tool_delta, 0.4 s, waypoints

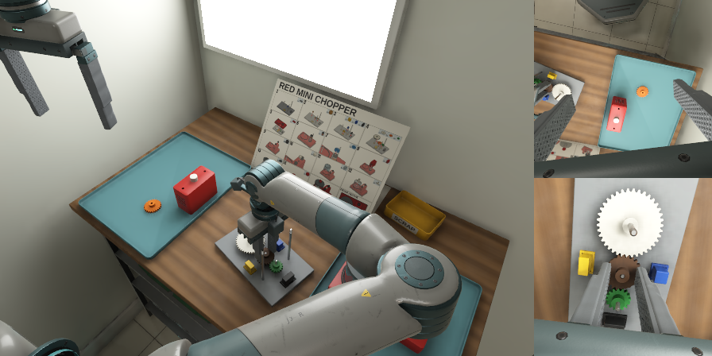R -3 757 489, 0 100 0, 75 0 66, 32. L -332 342 497, 0 100 0, -96 0 27, 128. Camera 803, 0 71 71, 100 0 0

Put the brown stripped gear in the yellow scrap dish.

R500499501500500500476 L500500500500500500500
